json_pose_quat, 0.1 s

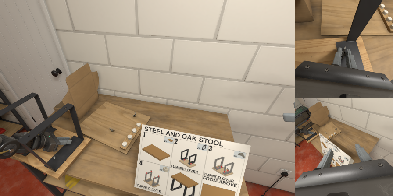R 482 -319 471, 58 58 -57, 71 -70 0, 70. L 544 545 50, 63 -38 -68, -52 -86 0, 15. Base. Camera 135 16 727, 78 14 -60, 18 -98 0
{"right": {"position": [0.482, -0.319, 0.471], "rotation": [0.177, -0.818, -0.341, -0.427], "gripper": 0.070}, "left": {"position": [0.544, 0.545, 0.050], "rotation": [0.108, 0.882, -0.245, 0.387], "gripper": 0.015}, "base": [0.000, 0.000, 0.000]}

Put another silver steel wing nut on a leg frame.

{"right": {"position": [0.482, -0.318, 0.471]}, "left": {"position": [0.545, 0.545, 0.050], "gripper": 0.055}}
